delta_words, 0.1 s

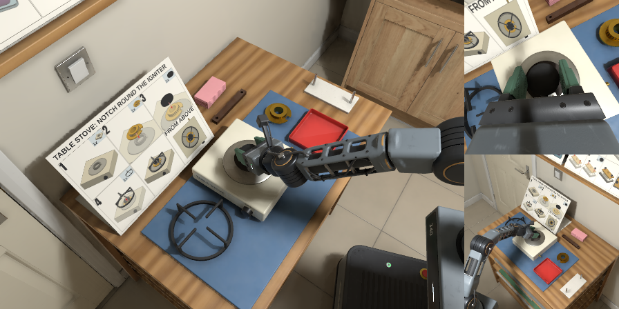R 46 830 558, -47 58 67, 82 0 58, 57. Camera 1825, 0 84 55, 100 0 0

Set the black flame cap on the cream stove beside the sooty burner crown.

R up 12 tipaway 0 close 10
